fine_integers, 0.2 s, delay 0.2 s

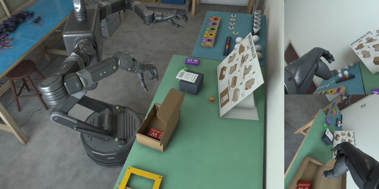R 354 -359 1021, 32 -28 -91, 65 76 -1, 52, tips 15 1 124, 15 93 125, 6 44 74, -10 41 65, -21 39 59. L 594 129 1054, 78 -14 -62, -60 11 -79, 30, tips 15 -24 125, 23 -69 125, 6 -69 125, -10 -40 66, -21 -39 59. Base. Camera 333 -1238 1825, -3 71 -70, 99 -5 -9
35409,-35874,102106,9403,25574,-2224,5207,1503,110,12429,1499,9280,12522,613,4354,7398,-989,4061,6542,-2145,3913,5907,59361,12861,105405,-15412,18502,-9025,3042,1485,-2383,12480,2344,-6918,12534,632,-6932,12509,-957,-4003,6556,-2124,-3905,5931,0,0,0

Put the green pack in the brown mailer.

41604,-27834,101498,10943,25043,-2439,5209,1496,103,12428,1503,9299,12520,614,4396,7385,-991,4060,6555,-2108,3932,5842,59484,12798,105359,-15418,18512,-9035,3073,1499,-2376,12482,2342,-6950,12525,628,-6917,12506,-959,-4006,6571,-2104,-3906,5934,-1,-9,-2
